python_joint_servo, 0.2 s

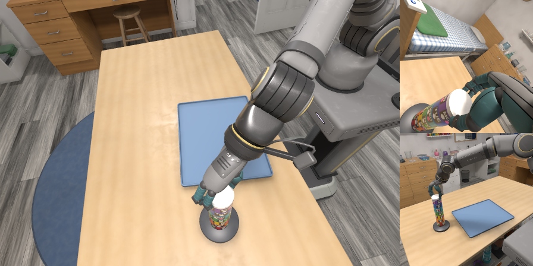R joints -12 38 30 77 140 -37 -144, 552 312 226, 0 0 -100, 94 34 0, 44, tips 12 10 104, 20 68 105, 5 67 105. Torso joints 550. Base. Camera 597 437 606, -8 -58 -81, -97 23 -6
arm.servo_j([-0.207, 0.672, 0.519, 1.336, 2.438, -0.648, -2.510])
arm.gripper.move(0.044)
arm.move_thumb(0.012, 0.010, 0.104)
arm.move_index(0.020, 0.068, 0.105)
arm.move_middle(0.005, 0.067, 0.105)
torso.move(0.550)
base.move(0.000, 0.000, 0.000)

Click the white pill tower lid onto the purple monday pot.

arm.servo_j([-0.206, 0.665, 0.518, 1.343, 2.435, -0.645, -2.506])
arm.gripper.move(0.030)
arm.move_thumb(0.013, 0.028, 0.101)
arm.move_index(0.019, 0.059, 0.104)
arm.move_middle(0.005, 0.059, 0.103)
